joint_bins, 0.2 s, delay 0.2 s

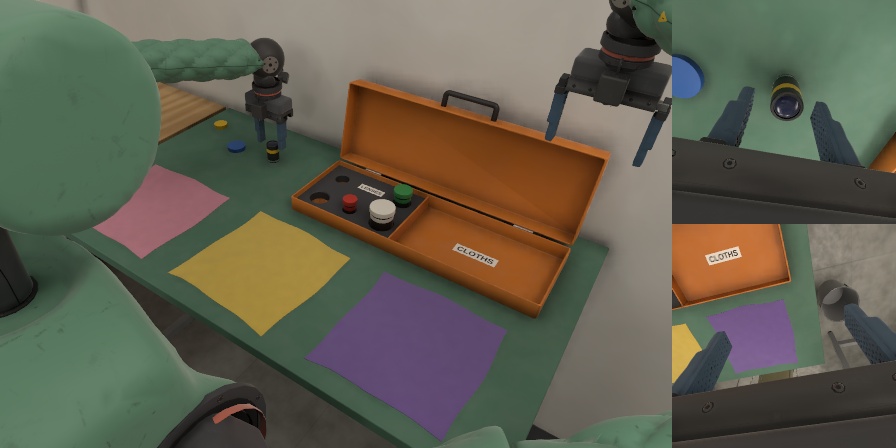R joints 115 51 -96 105 -72 99 -126, 732 -265 340, 0 0 -100, 0 -100 0, 110. L joints 93 58 -98 91 92 -84 32, 836 447 56, 0 -1 -100, 0 -100 1, 56. Torso joints 542. Camera -16 -333 714, 64 44 -63, 57 -82 1

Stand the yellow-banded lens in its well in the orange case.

128 128 128 128 128 128 128 255 128 128 128 128 128 128 128 130 128
